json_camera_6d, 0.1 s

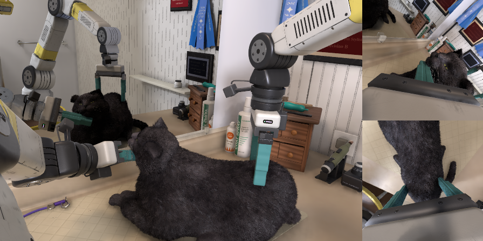R 175 109 642, -4 95 30, 16 -29 94, 97. L -119 89 709, 53 6 84, 81 -31 -49, 0. Camera 1357, 4 -95 -30
{"right": {"position": [0.175, 0.109, 0.642], "rotation": [-0.986, -0.088, 0.143, 0.163, -0.292, 0.942], "gripper": 0.097}, "left": {"position": [-0.119, 0.089, 0.709], "rotation": [-0.235, -0.948, 0.217, 0.814, -0.314, -0.490], "gripper": 0.000}}

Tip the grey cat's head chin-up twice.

{"right": {"position": [0.175, 0.111, 0.642], "rotation": [-0.986, -0.091, 0.143, 0.164, -0.290, 0.943], "gripper": 0.095}, "left": {"position": [-0.116, 0.080, 0.705], "rotation": [-0.236, -0.948, 0.212, 0.810, -0.313, -0.496], "gripper": 0.001}}
